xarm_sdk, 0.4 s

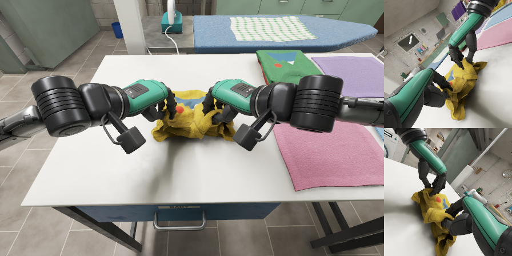R 442 -52 968, 26 21 -94, 74 58 34, 0, tips 18 44 122, 22 59 126, 5 58 125, -13 53 122, -27 54 109. L 441 59 968, 28 -20 -94, -74 58 -34, 0, tips 8 -52 118, 20 -55 125, 4 -62 126, -13 -53 122, -28 -54 109. Base. Head 0 42. Camera 141 0 1282, 65 0 -76, 0 -100 0
right.set_servo_cartesian([441.9, -51.8, 967.5, 160.3, -0.1, 128.0])
right.set_gripper_position(0)
right.move_thumb(17.8, 44.3, 122.3)
right.move_index(22.4, 59.2, 126.0)
right.move_middle(4.6, 58.1, 125.0)
right.move_ring(-13.1, 52.7, 121.9)
right.move_little(-27.3, 54.1, 109.0)
left.set_servo_cartesian([440.7, 58.8, 967.8, -159.9, 0.6, -128.0])
left.set_gripper_position(0)
left.move_thumb(8.5, -52.0, 118.1)
left.move_index(20.5, -55.2, 124.9)
left.move_middle(4.0, -61.9, 126.5)
left.move_ring(-12.9, -53.2, 122.0)
left.move_little(-28.0, -54.5, 109.4)
base.move(0.0, 0.0, 0.0)
head.move(-0.1, 42.0)

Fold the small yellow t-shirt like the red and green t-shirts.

right.set_servo_cartesian([463.9, -56.4, 999.5, 159.8, 0.1, 127.7])
right.move_thumb(20.4, 75.4, 104.0)
right.move_index(19.7, 37.1, 116.4)
right.move_middle(4.4, 49.0, 120.5)
right.move_ring(-12.9, 52.1, 121.3)
right.move_little(-27.2, 54.0, 109.0)
left.set_servo_cartesian([464.1, 61.8, 1000.7, -159.5, 0.6, -127.4])
left.move_thumb(18.8, -73.9, 105.3)
left.move_index(19.5, -36.5, 116.1)
left.move_middle(4.9, -48.4, 120.1)
left.move_ring(-12.8, -52.4, 121.8)
left.move_little(-28.0, -54.4, 109.5)
base.move(0.0, -0.1, 0.0)
